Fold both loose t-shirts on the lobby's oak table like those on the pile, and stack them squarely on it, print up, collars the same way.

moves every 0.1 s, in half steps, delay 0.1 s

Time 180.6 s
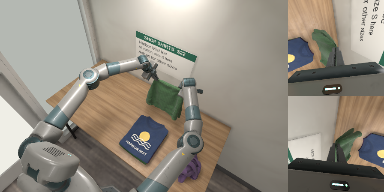C551 R577731444514585550451550429007e557683325 L532731476542585530550450571004e427672414

R509542514509500495500 L508544514
R501544504 L501542504
R495544493 L493544494
R489546483 L487546483
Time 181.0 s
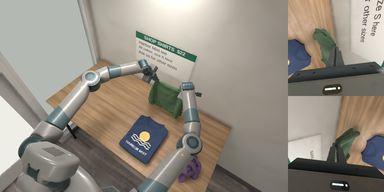C551 R579737447516583553452554431007e557689325 L534737479545583533548446569004e427677415

R484548474500500500500 L482548475e484514508
R477548468498500501500 L477548466
R473546463 L473546463
R472544459 L470542460498500501500
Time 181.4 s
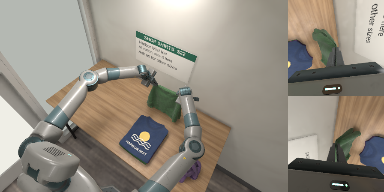C551 R577746443516583553452554431007e560693322 L531746475545583534548446569004e424678417

R470538460 L471538457
R471532457499500503500 L469532458496500501500
R469526456 L470526456
R468522454497500503500 L468522454497500503500
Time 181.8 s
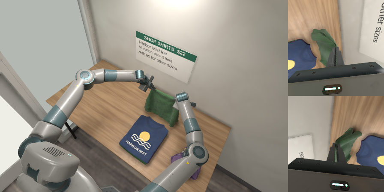C551 R572753437516583553451553431007e565697316 L527753469545583533548447570004e418678419

R467518453 L466518451
R464514450 L464516450
R463514448498498501500e520502469 L461514448498500501500
R462512446496498501500 L461514446496500501500
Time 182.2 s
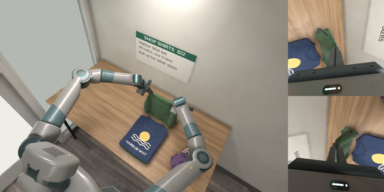C551 R567756430515584552451552430007e569698311 L522756462544584532549448570004e412677421

R462514444 L460514445
R460514445 L462516444
R462518444497500503500 L462518444497500503500
R462520446 L462520444
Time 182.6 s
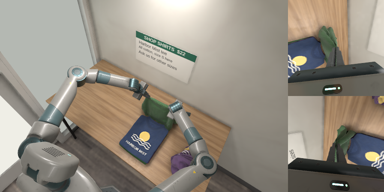C551 R562759422514585551451551429007e572698305 L516759454543585531549449571004e406675422

R462526444 L460524445e482502504
R458532441496500501500 L457530442496500501500e481506505
R455536438 L455534438e481508505
R454538436496500501500 L454538434496500501500
